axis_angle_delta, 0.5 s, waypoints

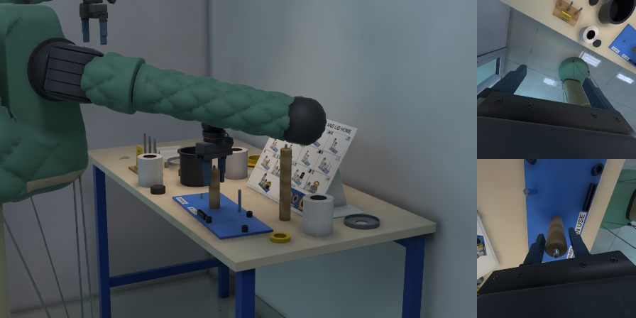R 572 -126 99, 0 0 -100, -100 -10 0, 46. L 485 421 485, 0 0 -100, 0 -100 0, 110. Base. Camera -720 -1828 697, 61 75 -24, 78 -63 0

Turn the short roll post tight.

right position: 0.0 0.1 0.0; rotation: 0.00 0.00 1.00 59.7
left position: 0.0 0.0 0.0; rotation: -1.00 -0.07 0.06 0.1
base: 0.0 0.0 0.0
